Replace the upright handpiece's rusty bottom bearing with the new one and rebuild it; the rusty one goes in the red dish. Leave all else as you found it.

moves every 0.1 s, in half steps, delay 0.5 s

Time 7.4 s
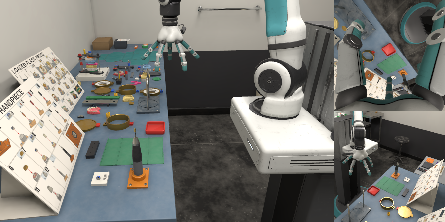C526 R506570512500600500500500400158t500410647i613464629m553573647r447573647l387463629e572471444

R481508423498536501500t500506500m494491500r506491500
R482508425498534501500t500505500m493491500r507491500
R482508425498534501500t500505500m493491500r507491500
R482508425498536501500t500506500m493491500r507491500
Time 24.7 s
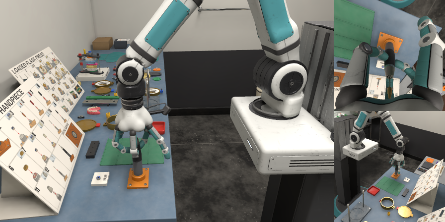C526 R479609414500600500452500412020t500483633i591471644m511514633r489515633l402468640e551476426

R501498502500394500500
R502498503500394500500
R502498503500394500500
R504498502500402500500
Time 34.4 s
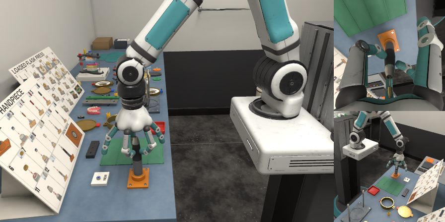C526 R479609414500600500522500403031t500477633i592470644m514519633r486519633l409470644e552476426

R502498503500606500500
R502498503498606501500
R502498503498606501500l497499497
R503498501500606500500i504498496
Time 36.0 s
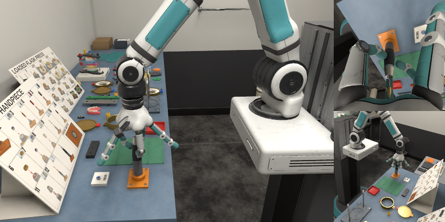C526 R479609414500600500475500597030t500477633i610464632m514518632r487519632l388464630e552476426

hold
R504498502500504500500
hold
hold
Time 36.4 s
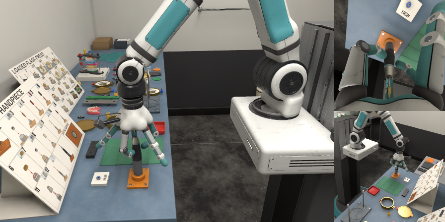C526 R479609414500600500551500586030t500477633i610464632m514518632r487519632l388464630e552476426

R501498502500496500500t500502500i503499497m499499500r501499500l499500499
R501498502500488500500t500505500m497496500r503496500
R501498502500452500500t500505500
R501498502498414501500t500505500m497496500r503496500
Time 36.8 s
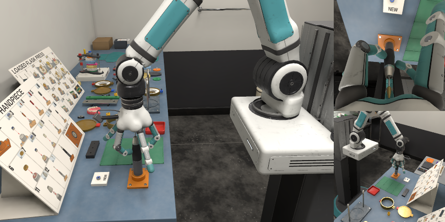C526 R479609414500600500573500569030t500477633i610464632m514518632r487519632l388464630e552476426

R502498503498396501500t500500499m497496500r500499500
R504498502500394500500t500503498m499498498r502498498
R503498501501394502500t500508494i500500499m496494495r504494495l501500500
R501498502500392500500t500512491i497501502m494491492r507491492l504501503
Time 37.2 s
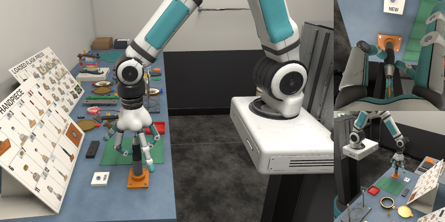C526 R479609414500600500570500571027t500479633i610464632m513517633r488518633l389464631e552476426

R502498503500392500500t500512491i495502504m494490492r508490492l506502505
R502498503500392500500t500513490i495501504m493490491l505502504
R501498502498392501500t500513491i497501502l503501502
R501498502500392500500i499500501l502500501
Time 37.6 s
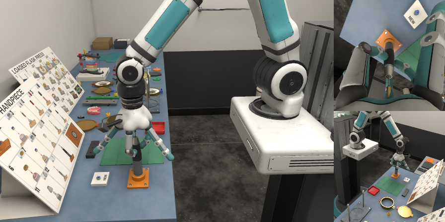C526 R479609414500600500499500600021t500482633i610464632m510514633r489515633l390464631e552476426

R501498502500394500500
R501498502500394500500i498501502l498499499
R501498502500392500500
R501498502500392500500i499500501
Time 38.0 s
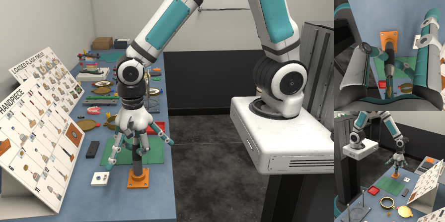C526 R479609414500600500435500576020t500483632i602467639m511514633r489515632l398467638e552476426

R501498502500392500500
R501498502498392501500
R501498502498392501500
R502498503500394500500
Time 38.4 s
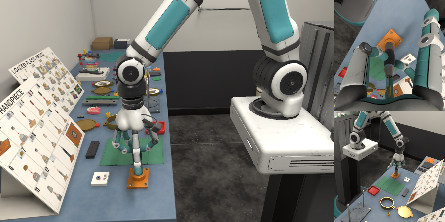C526 R479609413500600500400500507020t500483633i601467639m511514633r489515633l403468642e552476426

R501496502500392500500
R503494501500400500500
R504492502500436500500
R504490502l501501501
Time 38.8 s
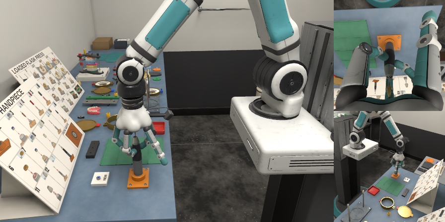C526 R479609413500600500425500434020t500483633i599468641m511514633r490515633l400467640e552476426

hold
R501496502
hold
hold
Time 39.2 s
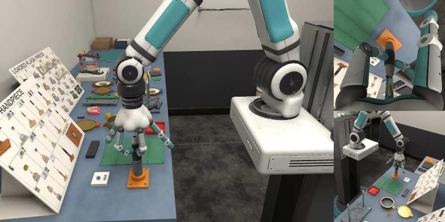C526 R479608413500600500492500400020t500483633i599467640m511514633r490515633l400467640e552476426

R501486502499500503500
R501472502
R504460502499500503500
R504452502
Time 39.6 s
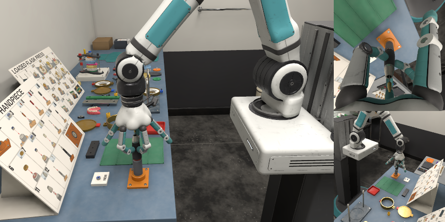C526 R479607413500600500503500400020t500483633i599467640m511514633r490515633l401468641e553475426

R501432502
R501414502
R504406502
R502410503
R498432513
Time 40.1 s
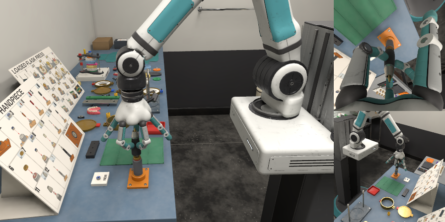C526 R479602413499600500503500400020t500483633i599467640m511514633r490515633l401468641e557474427

R494462525
R490504543
R485538557
R482560568
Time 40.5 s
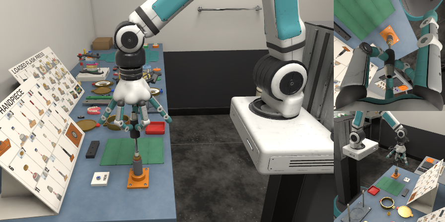C526 R479586413498600500503500400020t500483633i600467640m511514633r490515633l401468641e567471429

R481566574
R480570577
R478570578
R478568578
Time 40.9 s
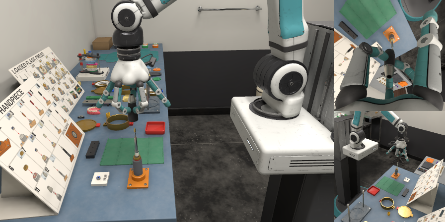C526 R478577418498600500503500400020t500483633i600467640m511514633r490515633l401468641e570471430

R481568578
R481568578
R480570577
R479568575
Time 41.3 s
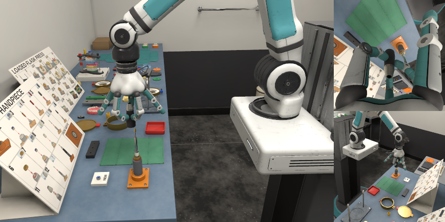C526 R473591433499600499503499400020t500483633i600467640m511514633r490515633l401468641e559473432

R482564573
R486552559
R489540544
R495520524
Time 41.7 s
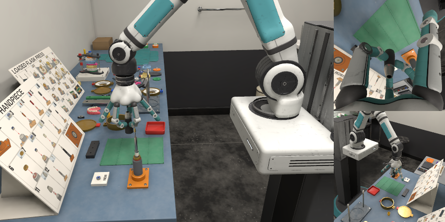C526 R468607449499600499503499400020t500483633i600467640m511514633r490515633l401468641e546478438

R499506510
hold
hold
hold
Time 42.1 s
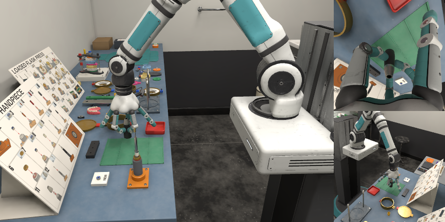C526 R464621464499600499503499400020t500483633i600467640m511514633r490515633l401468641e534486446

hold
hold
R503498498
hold
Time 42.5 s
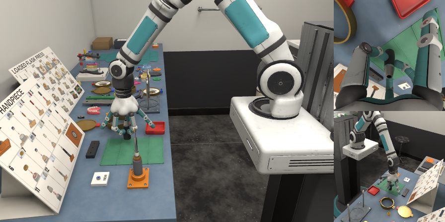C526 R463624468498600500503500400020t500483633i600467640m511514633r490515633l401468641e532488448

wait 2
R504502502m492489490r506489491l499500499
R504508502502500499500
R504514502
R503516501
R503514501
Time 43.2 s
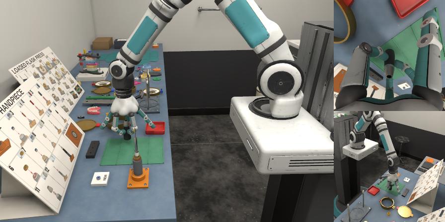C526 R463624467498600500503500400020t500483633i600467640m511514633r490515633l401468641e532488447

R503508501
hold
hold
Rt500510493m494492493r505492494l497499498
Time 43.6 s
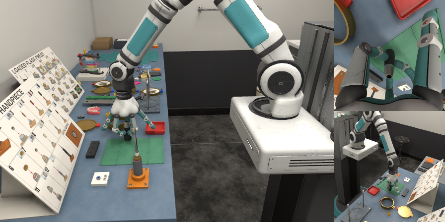C526 R463625468499600501503501400020t500483633i600467640m511514633r490515633l404469642e531489448

Rt500503498m498497498r502497498l499500499
Rt500499500m500501500r500501500l499500500
hold
Rt500499500m501501500r499501500l498499499
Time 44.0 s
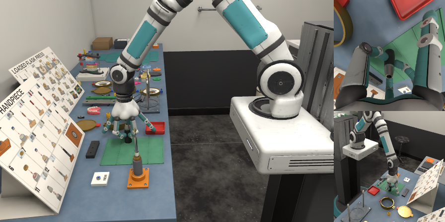C526 R464628468499600501503501400020t500483633i600467640m511514633r490515633l404469643e530489448

Rt500499500m501501500r499501500
Rt500497500i502499498m501502500r498502500l497499498
hold
R502496499i505499496r499501500l494498496
R503478501i508498494l491497493
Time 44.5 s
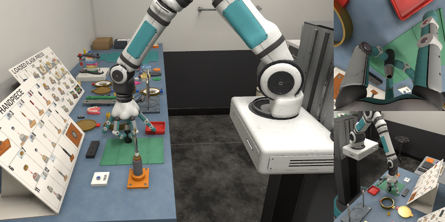C526 R464628468499600501503501400022t500482633i600467640m511515633r489516633l405470643e530490448

R503456501i509497493r500499500l493497495
R501430502i508498493l490496492
R502412499i505498495
R505402485t500501500i503499497l494498495
R511406468l496499496
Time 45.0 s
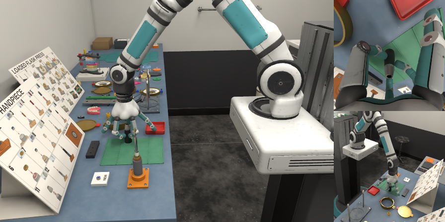C526 R464627467499600501503501400027t500479633i602466638m512517633r488518633l402468641e530489448

R516420444i502500499l496499496
R521434425
R527442415499500498500
R529446411
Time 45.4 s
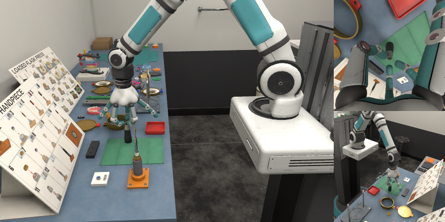C526 R464612467499600501503501400027t500479633i611464631m513517633r488517633l392465634e538484446

R528450409
R526450410
R526448410
R527450412
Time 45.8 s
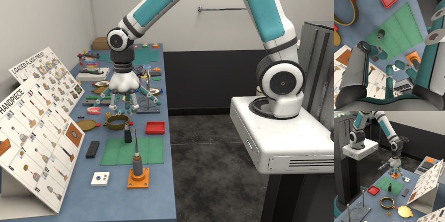C526 R467595454499600501503501400026t500480633i613464629m513517633r488517633l388464630e550477439

R528462417
R524480426
R518514443
R511546463497500499500
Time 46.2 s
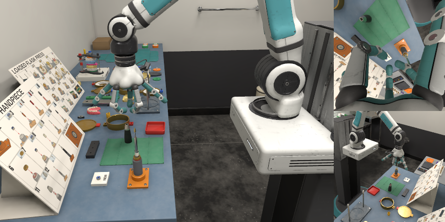C526 R473585435499600501503501400026t500480633i613464629m513517633r488517633l388463629e561472433

R506576483
R502590496
R501578502
R502556503
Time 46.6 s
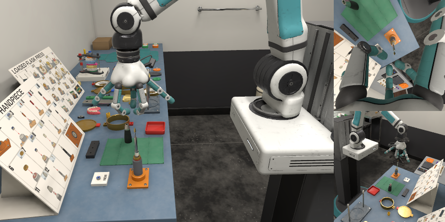C526 R478580416499600501503501400026t500480633i613464629m513517633r488517633l388463629e569471429

R504530502
R504510502
hold
R501498502
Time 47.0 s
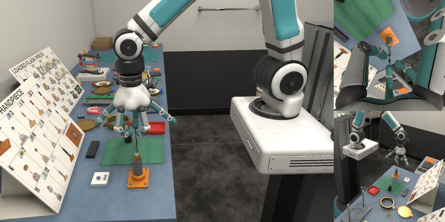C526 R479595413500600500503500400026t500480633i613464629m513517633r488517633l388463629e562472428

hold
hold
hold
hold
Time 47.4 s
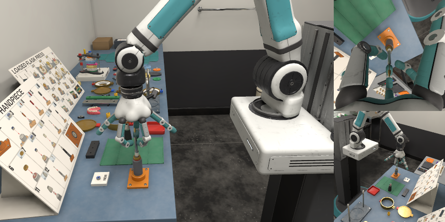C526 R479601413500600500503500400026t500480633i613464629m513517633r488517633l388463629e557474427

R502498503
R503498505
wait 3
Rt500504500m498497500r502497500
Rt500505500m497496500r503496500
Rt500505500m497496500r503496500
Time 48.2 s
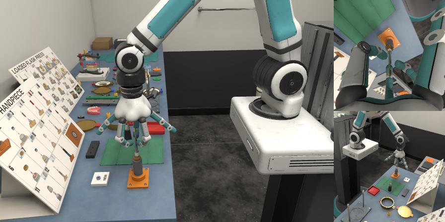C526 R479601414500600500503500400026t500480633i613464629m513517633r488517633l388463629e557474427

Rt500505500m497495500r503496500
Rt500505500m497495500r503496500
Rt500505500m497495500r503496500
Rt500505500m496495500r503496500
Rt500505499m496495499r504496499
Rt500500499m499499499r502497499
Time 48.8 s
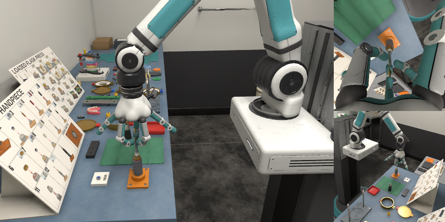C526 R479601414500600500503500400018t500484633i613464629m510514633r490514633l388463629e557474427

Rt500504496i499500501m497497496r502497496l501500501
Rt500507494i496501504m495495494r504495494l505502504
Rt500510492i493502506m494493493r506493493l506502505
R503492501t500509493i493502506l506502505
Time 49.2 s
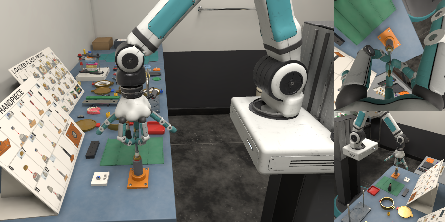C526 R479601414500600500503500400007t500490633i613464629m507509634r493510633l388463629e557474427

R503480501i494502505l506502505
R499468505500502500500i494502505l506502505
R491462512500508500500t500508494i494502505l506502504
R477474525500516500500i494502504l506502504
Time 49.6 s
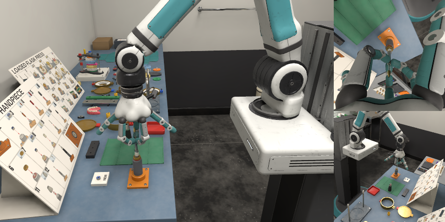C526 R479601414500600500503500400004t500491632i611464631m506507633r493508633l390464631e557474427

R457500541500522500500i497501502l506502504
R439524554499530498500i498500501m494494494r505492493l507502504
R428536563500534500500i497501502l507502504
R426540567500536500500l507502504
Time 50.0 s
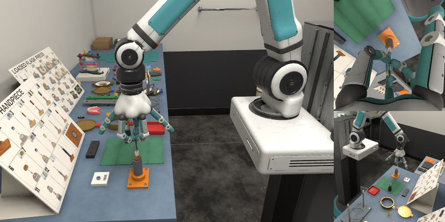C526 R479597414500600500502500400003t500492632i605466636m506507633r494509633l396466636e559473428

R425540569501536502500
R425538569501538502500
R425538569501538502500
R426538567501536502500
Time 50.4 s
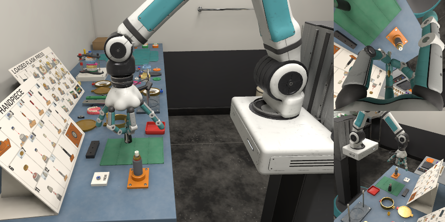C526 R470597421500600500486500401003t500492632i599468640m506507633r494509633l403469641e553475429

R426540567501536502500
R433534560501532502500
R448526549501526502500
R467516531501518502500
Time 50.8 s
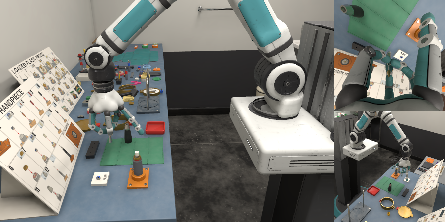C526 R454605435501600500460500408003t500492632i596469642m506507633r493508633l409470645e536483433

R486508515
R496500505
hold
hold
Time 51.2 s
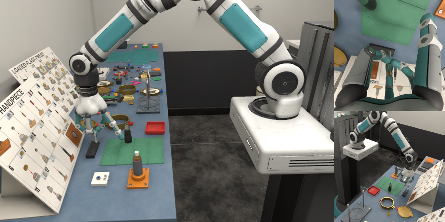C526 R438614449501600500438500422003t500492632i596469642m506507633r493508633l410471645e522495439

Rm493495494r506492493l501500500
R503498501
hold
hold
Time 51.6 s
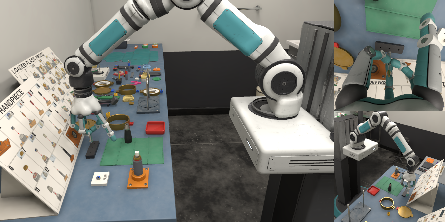C526 R433617454500600500432500427003t500492632i596469642m506507633r493508633l410471645e518499441

R503502501502502499500
R504510500502502496500
R503520498
R503526501
R501522502
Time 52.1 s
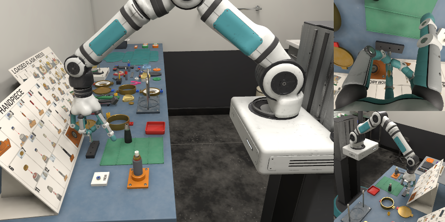C526 R433616454500600500432500427003t500492632i596469642m506507633r493509633l411471645e518499441

R503514501
R503508501
R503508501
hold
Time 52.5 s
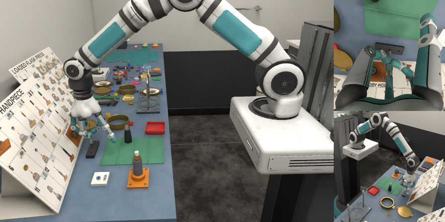C526 R433619453502600501431502428003t500492632i596469642m506507633r493509633l411471645e517501441

hold
hold
hold
Rt500505496m494496495r505494494
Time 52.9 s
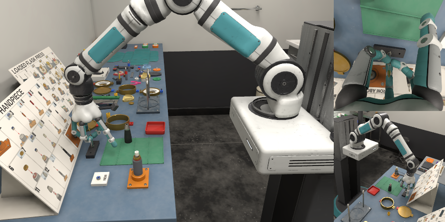C526 R433623453502600501431502428003t500492632i596469642m506507633r493509633l411471645e516503441

Rt500502499m498499499r502498498
Rt500499500m500501500r500501500
hold
Rt500499500m501501500r499501500
hold
Rt500497500m502503500r498502500
Rt500492499i505498496m504506499r496506499l492498496
Rt500491500i509497493m504506500l485495491
Rt500494500i510497493r497504500l484495490
Rt500498501i512496491r499501501l485495490
Ri509497493m500501500l490497492
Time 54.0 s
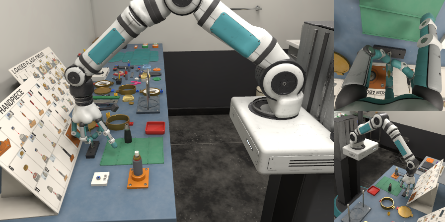C526 R433624453502600501431502428007t500490632i596469642m507509633r492510633l411471645e515503441

R501496502l493498494
R501482502i503499497l496499496
R503464501
R503440501
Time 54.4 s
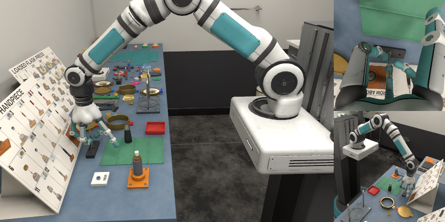C526 R433624453502600501431502428022t500481632i605466636m511515633r489515632l397466637e515503441

R504422500500498500500
R507408496500494500500
R516410488500490500500l499500500
R535430473500482500500
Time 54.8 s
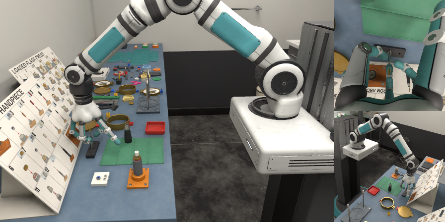C526 R433621453502600501431502428022t500481633i612464630m511515633r489515633l389464630e516502441

R554456457498474501500
R569484443497468499500
R577502434497464499500
R581512432499462498500
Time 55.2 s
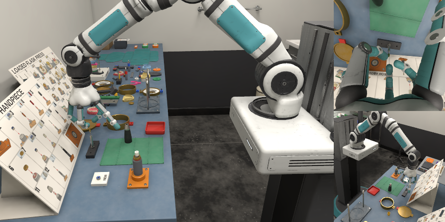C526 R434605453501600502433502426022t500481633i612464629m511515633r489515633l388464629e522496440

R581512432500462500500
R582512434498464501500
R582512434497464499500
R582512434497464499500
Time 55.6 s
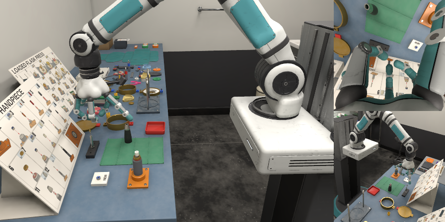C526 R446598443501600501449501414022t500481633i612464629m511515633r489515633l387464629e533486436

R577514437498464501500
R562526448498470501500
R546536464499476498500
R524542481
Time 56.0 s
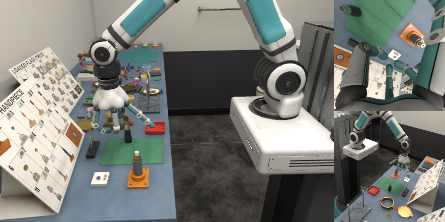C526 R465601426500600501478501402022t500481633i612464629m511515633r489515633l387464629e547478430

R509538495
R501524502498500501500
R502508503
hold
